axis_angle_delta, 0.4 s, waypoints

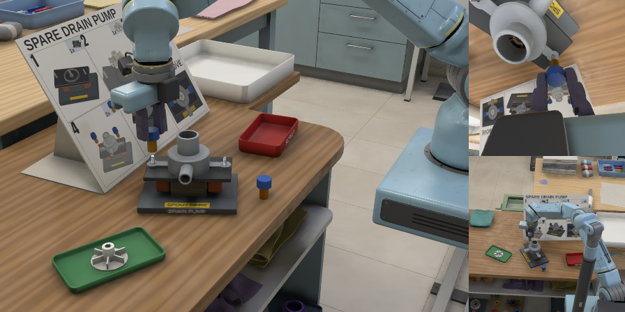R 512 419 131, 1 0 -100, 17 99 0, 24. Camera -48 1151 547, 43 -78 -46, -87 -49 1

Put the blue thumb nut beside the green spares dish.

position: -3.6 3.4 0.6; rotation: 0.00 0.00 -1.00 38.8; gripper: 0.0
